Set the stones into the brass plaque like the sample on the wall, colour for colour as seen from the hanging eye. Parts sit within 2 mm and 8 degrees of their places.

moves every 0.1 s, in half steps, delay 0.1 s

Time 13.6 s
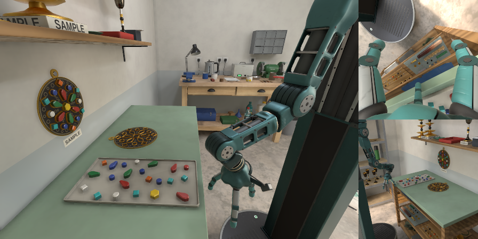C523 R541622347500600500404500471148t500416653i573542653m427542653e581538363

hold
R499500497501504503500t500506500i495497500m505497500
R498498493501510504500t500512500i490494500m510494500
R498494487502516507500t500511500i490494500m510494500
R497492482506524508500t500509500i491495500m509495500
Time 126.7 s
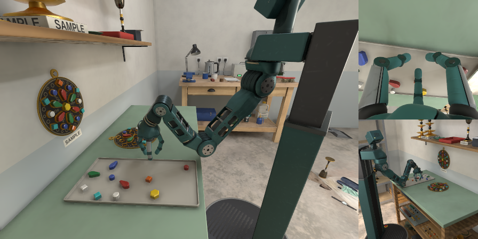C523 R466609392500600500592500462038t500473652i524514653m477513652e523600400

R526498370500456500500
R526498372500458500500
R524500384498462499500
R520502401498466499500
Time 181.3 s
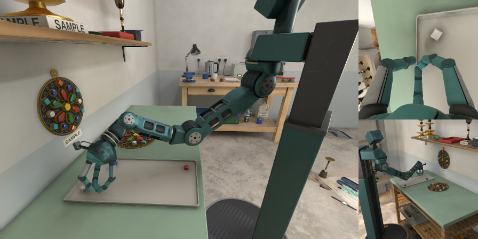C523 R425608351475590464552544574018t500486650i516509652m484509652e510585399

R510502566
R507506549
R504512531
R501516515500500500500
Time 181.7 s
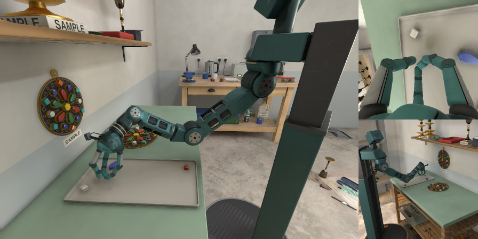C523 R426608364474590464552544573018t500486650i516509652m484509652e511589406

R500522506
R500524500
R500522500
R500518500
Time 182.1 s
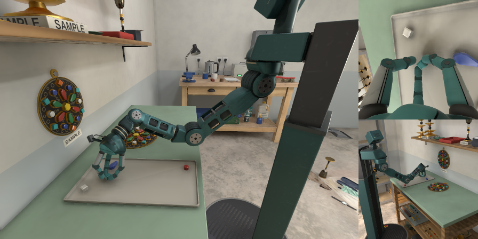C523 R427613366474590464552544573018t500486650i516509652m484509652e513591407

R500514500
R500508500t500497501i497498499m504498499
Rt500493502i502501500m499501500
Rt500490502i505503500m495503500
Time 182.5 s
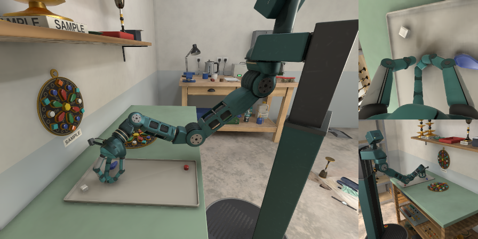C523 R427616366474590464552544573018t500485650i516509652m484509652e513591407

Ri506503500m495503500
Ri505503501m495503501
Ri502501501m498501501
hold
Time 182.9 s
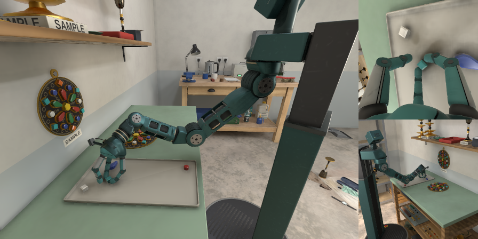C523 R427616366474590464552544573032t500476652i521512652m479512652e513591407

hold
R500488500
R500476500501502498500
R498464499506504496500
R499462497511504491500
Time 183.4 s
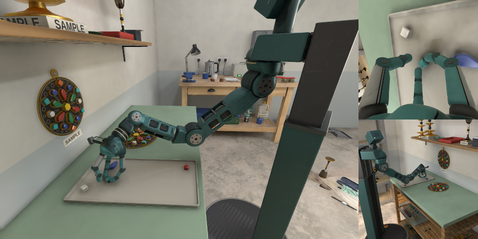C523 R426613366474590464553544573033t500475652i522513653m478512653e513591407

R497474497521508482500
R495490496529514476500
R496496494532514475500
R497500495529512476500
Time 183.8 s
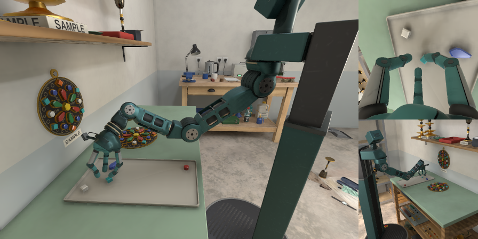C523 R426608366484596479562526574033t500475652i522513653m478512653e507582402

R496502499521510482500
R498506499515506488500
R500508500
R500510500
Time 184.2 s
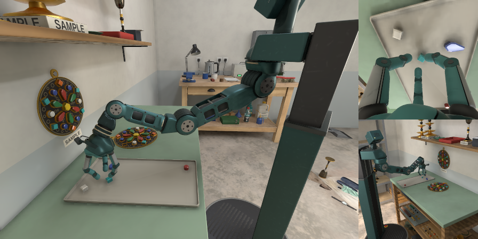C523 R426609366497600496569505572033t500475652i522513653m478512653e502570396

hold
hold
hold
R498514499502502501500
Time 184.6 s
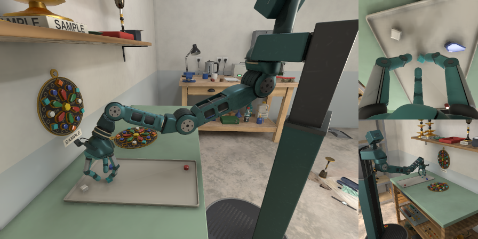C523 R426610366498600497569504572033t500475652i522513653m478512653e502570396

R498528499502504501500
R500530500
R497520501t500502501i497498500m503498500
R500512500t500504501i495497500m505497500
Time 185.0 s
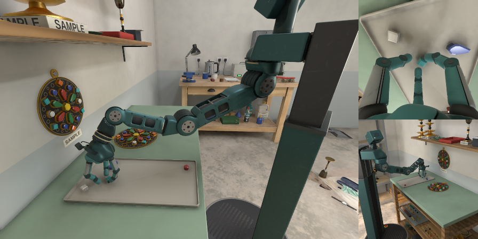C523 R426615366497600498571504571033t500475652i522513653m478512653e502571396

R500506500t500505500
hold
Rt500505498i495497498m506497498
Rt500506497i492496496m508495496
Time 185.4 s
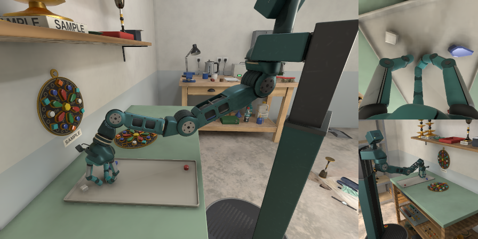C523 R425617366497600498571504571023t500480653i517510653m483510653e502572396

hold
Rt500503499i493496497
R500496500
R501486503
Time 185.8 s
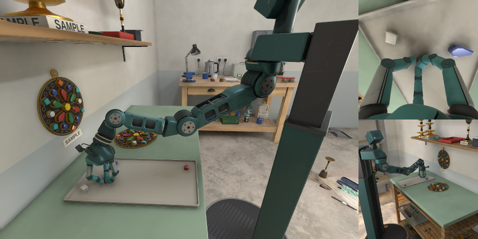C523 R425616366497600498571504571017t500486650i516509652m485509652e502572396

R501476504
R499468516500504500500
R498466533500506500500
R495474559500510500500
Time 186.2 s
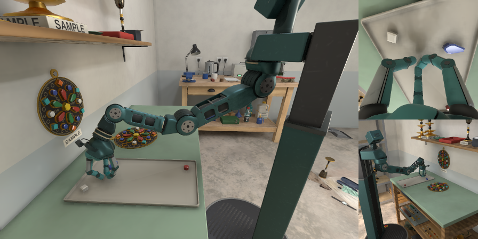C523 R425611368497600498572504569017t500486650i516509652m485509652e502571396

R494486582500514500500
R493494605501518498500
R493498618501520498500
R491500621500522500500
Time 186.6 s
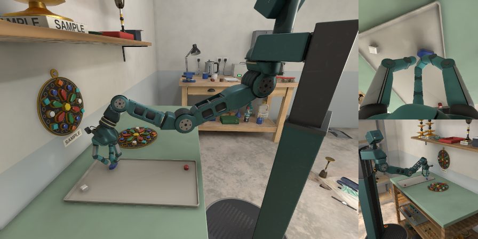C523 R424608387497600498579503561017t500486650i516509652m485509652e501573405

R492502620500522500500
R492500620500522500500
R491500617500520500500
R491500602500518500500
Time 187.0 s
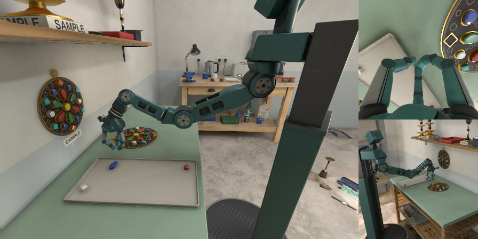C523 R422608413497600498588504547017t500486650i516509652m485509652e501574418

R493502586502516501500
R496504562502512501500
R498508539
R498512518500502500500
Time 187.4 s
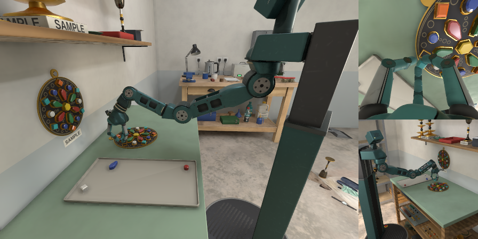C523 R421609430497600499592504538017t500486650i516509652m485509652e501572427

R500514506500502500500
R500510500
R501504498
hold
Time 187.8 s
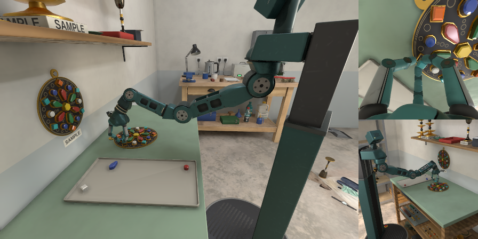C523 R421612431497600499593504537017t500486650i516509652m485509652e502572428

hold
R500500500
hold
R500502500
R501508498500498500500
R503516499500494500500
R502518501
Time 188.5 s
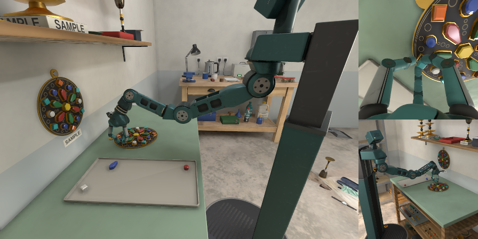C523 R421613431497600499592503538017t500486650i516509652m485509652e502573428

R502518501
R500514500
R500508500
R500506500t500498501i496498498m503498498
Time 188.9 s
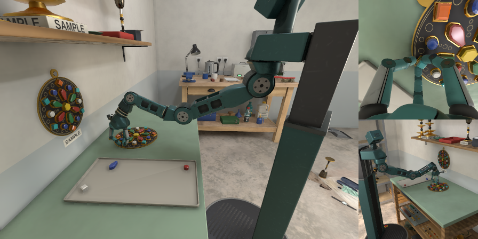C523 R421616431497600499592504540017t500486650i516509652m485509652e502574428

Rt500493502i501501500m498501500
Rt500490502i505503500m495503500
Ri506503501m494503501
Ri506504502m495503501
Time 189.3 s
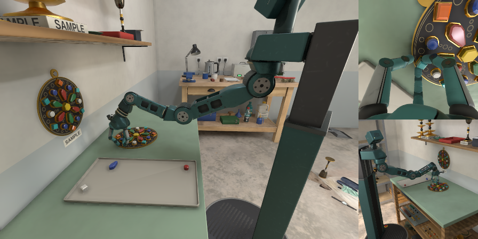C523 R421616431497600499592504540025t500478652i517510651m481511652e502574428

Rt500498500i507504502m498501500
Ri502501500
hold
Ri499499500
hold
R500498500
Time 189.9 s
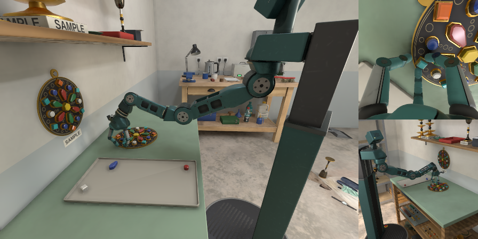C523 R421617431497600499592504540033t500475652i522513652m479512652e502574428

R500486500
R502474501t500501500i499499500m501499500
R512464502501494498500t500503499i495497498m504498499
R525462506501488498500t500501500i499499500m501499500
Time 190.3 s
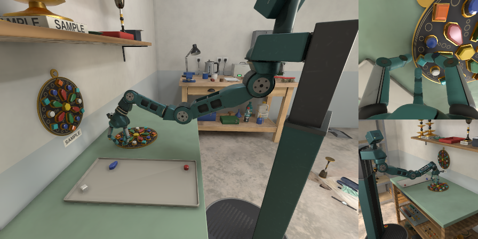C523 R421613431497600499592503540032t500476652i521512653m479512652e502573428

R548474514503480499500t500502499i496498498m503499499
R564492517503474497500t500499501i501501501m499501501
R558502515502476494500
R539506509499482496500t500499501
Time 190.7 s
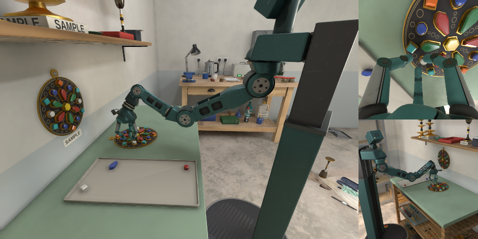C523 R432609434498600500584501554028t500477652i519511652m481511652e505579430

R520508504
R506510502501498498500
hold
R500502500
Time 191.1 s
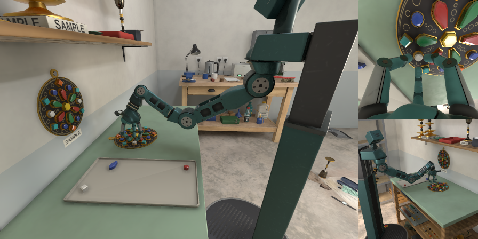C523 R436610435500600500581500559030t500476653i520511653m480512653e508582431

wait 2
R500506500
R500512500500498500500
R500518500
R500520500498500499500
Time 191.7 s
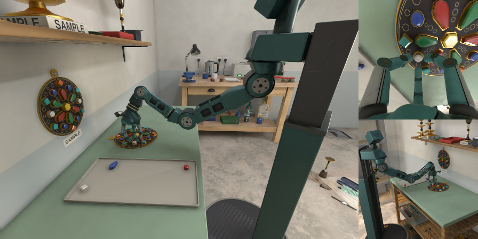C523 R436612435500600500581500559030t500476653i520511653m480512653e508582431

R500520500
R502516501t500503500i497498500m503499500
R500510500t500506500i495497500m504497500
R500506500
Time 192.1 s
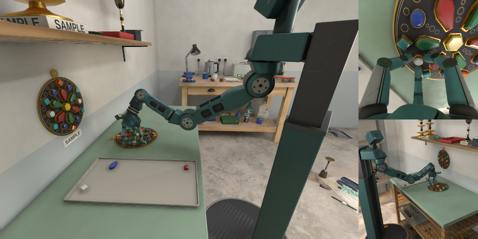C523 R436616435500600499581500559029t500477653i519511653m480511653e509584431

R500502500500492500500t500506500i495497500m505497500
R500500500500486500500t500501499i499499499m501499499
R500500500500484500500t500504498i495497497m505497497
R501500498500484500500
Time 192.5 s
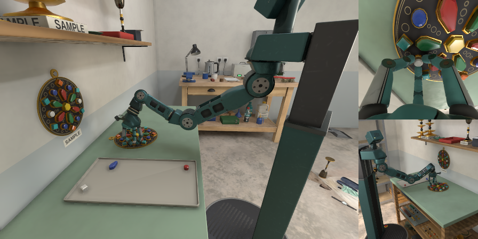C523 R436616435500600500578500563019t500482653i516509653m484509653e509583432

Ri494497498m505497498
Rt500503499i496498499m503498499
Rt500501500i499499500m501499500
R500500500t500499500i501500500m499500500
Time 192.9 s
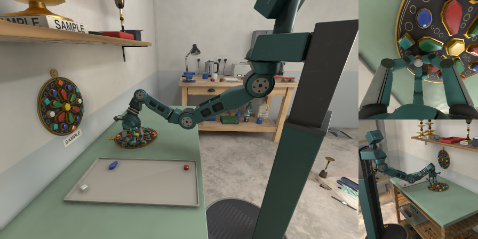C523 R436616435500600500573500568018t500483652i515509652m485509652e508582432

Rt500498500i501501500m499501500
Rt500498500i502501500m498501500
Rt500497500m498501500
Rt500498500
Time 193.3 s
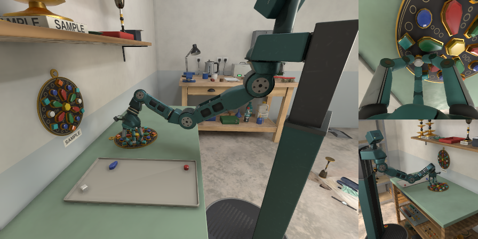C523 R436616435500600500573500568022t500481652i516509653m483510652e508582432

Ri502501500
Rt500499500
R500494500
R500490500
R500482500m499500500
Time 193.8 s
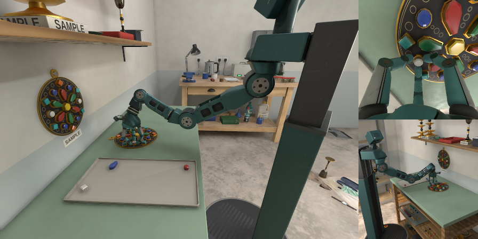C523 R436616435500600500573500568026t500478653i519511653m482510652e508582432

R500478500
R500478500
R502482501
R500488500
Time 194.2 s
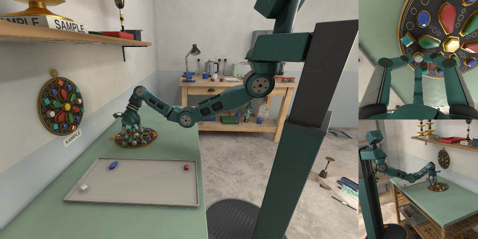C523 R436611435500600500573500568027t500478653i519511653m481511652e507581432

hold
hold
hold
R502486501
R502472501t500497500i502501500m498501500
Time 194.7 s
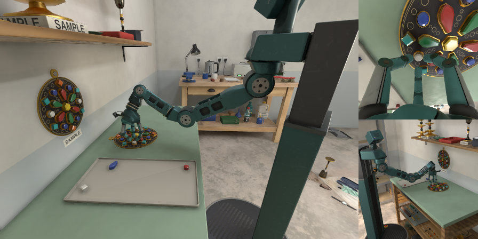C523 R436610435500600500573500568027t500478653i519511653m481511652e507580432

R499464502t500492500i507504500m493504500
R497462501t500487500i512507500m488507500
R496450505t500484500i515509500m485509500
R490440511t500482500i516509500m484509500
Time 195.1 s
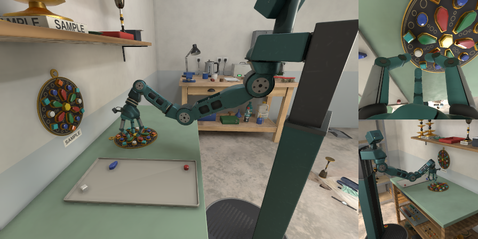C523 R436604435500600500573500568040t500471653i524514653m476514652e505577433

R471438530t500482500i516509500m484509500
R455444548t500482500i516509500m484509500
R455456548t500482500i517510500m483510500
R464468539t500482500i517510500m483510500
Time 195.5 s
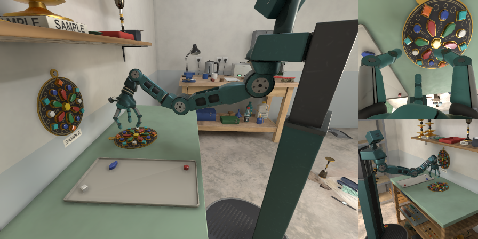C523 R430591441501600500573500568084t500449653i543525653m457525653e499562437

R477480524t500481499i517510499m483510499
R489490513t500482499i516509499m484509499
R496498505t500487500i514508499m486508499
hold
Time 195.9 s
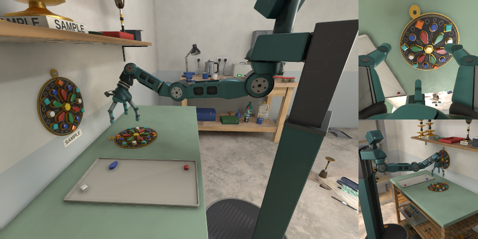C523 R425586447501600500573500568131t500425652i564537653m436537653e497549440

R498500499t500495500i505503500m495503500
Rt500496499
Rt500498500
hold
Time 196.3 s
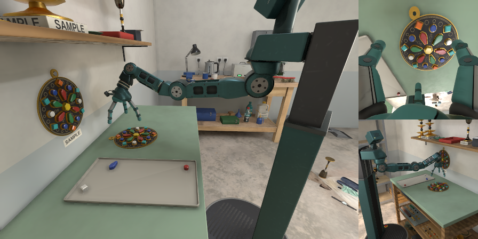C523 R424586447500600500573500568148t500416652i573542652m427542652e497548440

hold
hold
hold
hold
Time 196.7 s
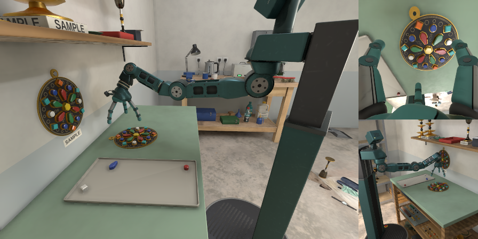C523 R424586447500600500573500568148t500416653i573542653m427542652e497548440

hold
hold
hold
hold
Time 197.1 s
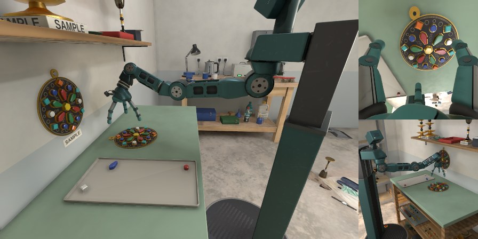C523 R424586447500600500573500568148t500416653i573542653m427542652e497548440

done
